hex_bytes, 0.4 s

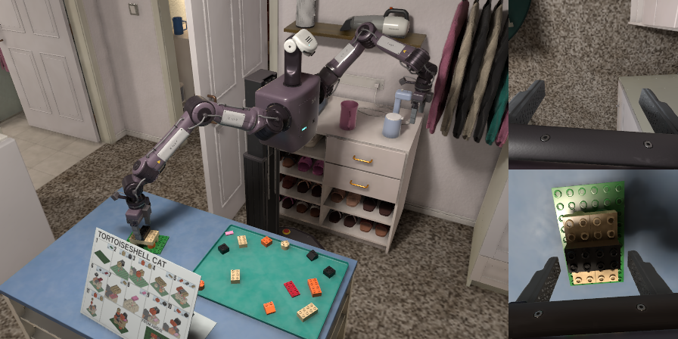R -459 1119 1231, 1 100 0, 21 -1 98, 78. L 691 898 1687, 0 100 0, 57 0 82, 110. Base. Camera 2036, -2 57 82, 100 3 0

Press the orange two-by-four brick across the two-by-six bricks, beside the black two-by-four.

5597A16D980D7FF7AB49C800804801800800800000800800800
